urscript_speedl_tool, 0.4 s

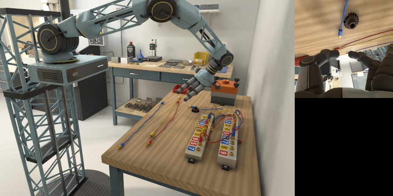R 258 389 1105, -49 85 21, -62 -17 -76, 24, tips 0 -25 158, 30 125 157, 0 23 160, -30 125 157. Base. Camera 1350, 0 35 94, 100 0 0

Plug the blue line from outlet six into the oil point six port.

speedl(in_tool([0.003, -0.007, 0.012, 0.00, -0.02, 0.01]), a=5)
rq_move(215)
set_thumb([0.000, 0.000, 0.000])
set_index([0.000, 0.000, 0.000])
set_middle([0.000, 0.000, 0.000])
set_ring([0.000, 0.000, 0.000])
set_base([0.000, 0.000, 0.000])
